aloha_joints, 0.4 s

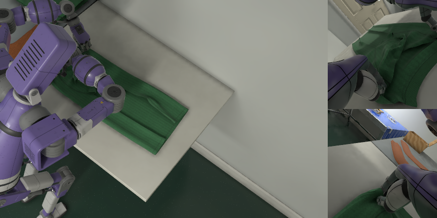R joints 116 -1 -93 96 98 -54 -28, 325 212 816, -1 0 -100, -48 88 0, 0, tips 16 43 122, 20 59 126, 5 58 125, -13 53 122. L joints 106 61 -75 81 -59 74 104, 525 262 817, 1 -7 -100, -2 100 -7, 0, tips 14 -52 119, 17 -57 125, 4 -50 122, -13 -51 122. Torso joints 307. Base. Camera -159 -859 2507, 40 31 -86, 75 -66 11
[1.842, 1.056, -1.313, 1.421, -1.036, 1.292, 1.819, 0.00, 0.014, -0.052, 0.119, 0.017, -0.057, 0.125, 0.004, -0.050, 0.122, -0.013, -0.051, 0.122, 2.023, -0.009, -1.629, 1.667, 1.718, -0.940, -0.492, 0.01, 0.016, 0.043, 0.122, 0.020, 0.059, 0.126, 0.005, 0.058, 0.125, -0.013, 0.053, 0.122, 0.307, 0.000, 0.000, 0.000]

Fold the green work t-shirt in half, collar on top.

[1.845, 1.052, -1.313, 1.417, -1.038, 1.295, 1.822, 0.00, 0.018, -0.066, 0.111, 0.019, -0.037, 0.117, 0.004, -0.047, 0.121, -0.013, -0.050, 0.121, 2.024, -0.008, -1.628, 1.666, 1.720, -0.944, -0.493, 0.01, 0.018, 0.065, 0.111, 0.020, 0.041, 0.118, 0.005, 0.049, 0.121, -0.013, 0.053, 0.122, 0.307, 0.000, 0.000, 0.000]
